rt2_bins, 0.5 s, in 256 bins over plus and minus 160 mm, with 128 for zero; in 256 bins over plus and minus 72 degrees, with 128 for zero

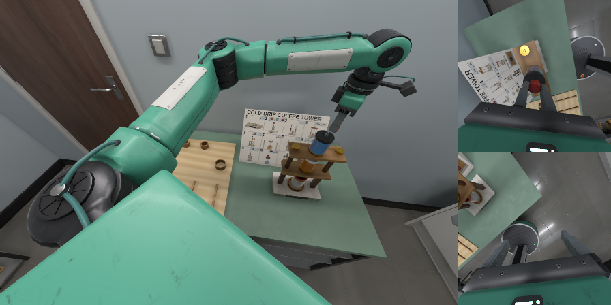R 487 -313 1148, 0 0 -100, 0 -100 0, 110. L 638 26 1151, 0 -1 -100, -100 0 0, 24. Base. Head 38 49. Camera 117 46 1477, 51 41 -76, 62 -78 0

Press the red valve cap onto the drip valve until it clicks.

0 128 128 128 128 128 128 0 127 133 120 128 128 128 219 128 128 128 128 128
